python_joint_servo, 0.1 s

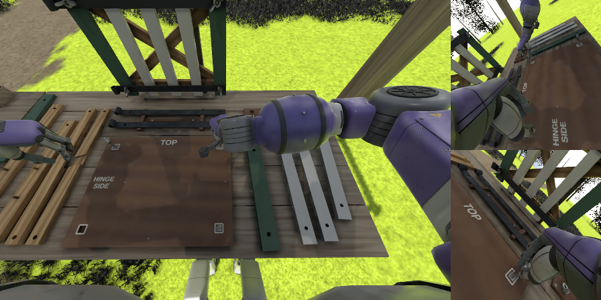R joints 92 27 -100 119 23 -77 82, 435 19 888, 9 -3 -100, 93 35 7, 0, tips 15 40 124, 24 55 125, 6 55 126, -10 41 60. L joints 89 108 -82 108 130 -60 -75, 311 430 991, 0 0 -100, -50 87 0, 20, tips 15 -29 124, 24 -64 125, 7 -65 125, -10 -40 66. Torso joints 463. Base. Head 0 60. Camera 138 0 1333, 50 0 -87, 0 -100 0
right.servo_j([1.611, 0.479, -1.754, 2.084, 0.404, -1.338, 1.428])
right.gripper.move(0.000)
right.move_thumb(0.015, 0.040, 0.124)
right.move_index(0.024, 0.055, 0.125)
right.move_middle(0.006, 0.055, 0.126)
right.move_ring(-0.010, 0.041, 0.060)
left.servo_j([1.551, 1.881, -1.427, 1.877, 2.262, -1.043, -1.309])
left.gripper.move(0.020)
left.move_thumb(0.015, -0.029, 0.124)
left.move_index(0.024, -0.064, 0.125)
left.move_middle(0.007, -0.065, 0.125)
left.move_ring(-0.010, -0.040, 0.066)
torso.move(0.463)
base.move(0.000, 0.000, 0.000)
head.move(0.002, 1.052)

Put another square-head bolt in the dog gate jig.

right.servo_j([1.611, 0.479, -1.754, 2.085, 0.403, -1.340, 1.428])
right.move_index(0.024, 0.054, 0.125)
right.move_middle(0.006, 0.054, 0.125)
left.move_middle(0.006, -0.065, 0.125)
head.move(0.002, 1.049)
